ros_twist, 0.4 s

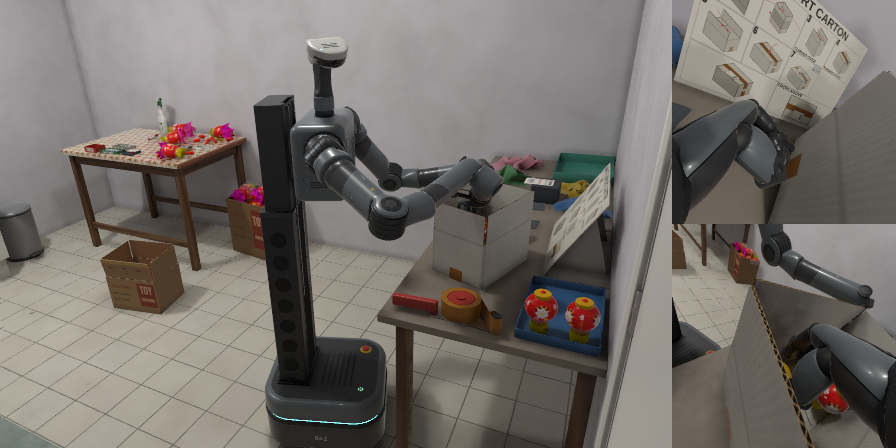R 487 -93 148, -12 -1 -99, -10 99 1, 22, tips 16 18 123, 26 69 125, 6 45 64, -13 42 57. L 662 103 95, -21 -88 -43, -97 12 23, 0, tips 23 -44 81, 24 -47 124, 6 -44 75, -13 -41 67. Base. Camera 325 -1570 820, -15 90 -40, 99 14 -5

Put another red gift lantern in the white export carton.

right_twist: {linear: {x: -0.005, y: -0.001, z: -0.042}, angular: {x: 0.00, y: 0.00, z: 0.00}}
right_gripper: {position: 0.007}
right_thumb: {thumb_x: 0.000, thumb_y: 0.000, thumb_z: 0.000}
right_index: {index_x: 0.000, index_y: 0.000, index_z: 0.000}
right_middle: {middle_x: 0.000, middle_y: 0.000, middle_z: 0.000}
right_ring: {ring_x: 0.000, ring_y: 0.000, ring_z: 0.000}
left_twist: {linear: {x: 0.000, y: 0.000, z: 0.000}, angular: {x: 0.00, y: 0.00, z: 0.00}}
left_gripper: {position: 0.000}
left_thumb: {thumb_x: 0.000, thumb_y: 0.000, thumb_z: 0.000}
left_index: {index_x: 0.000, index_y: 0.000, index_z: 0.000}
left_middle: {middle_x: 0.000, middle_y: 0.000, middle_z: 0.000}
left_ring: {ring_x: 0.000, ring_y: 0.000, ring_z: 0.000}
cmd_vel: {linear: {x: 0.000, y: 0.000}, angular: {z: 0.000}}
